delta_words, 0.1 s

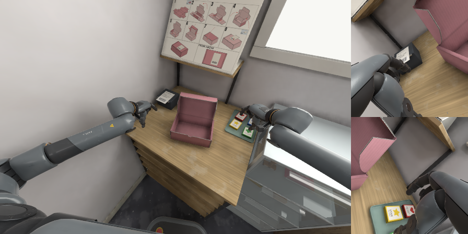R 350 476 422, 2 97 25, -15 -24 96, 46, tips 17 3 124, 27 88 125, 6 44 75, -13 40 67. L -144 514 482, 7 98 16, -39 18 -90, 71, tips 17 13 122, 29 -105 124, 6 -44 74, -13 -40 67. Base. Camera 1376, 0 73 68, 100 0 0

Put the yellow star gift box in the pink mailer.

R right 7 down 10 away 19 ccw 9 tipright 1 close 3t500503500i500497500m500500501r500500499 L right 0 close 1t500500500i499500500m500500500r500500500 B500500500
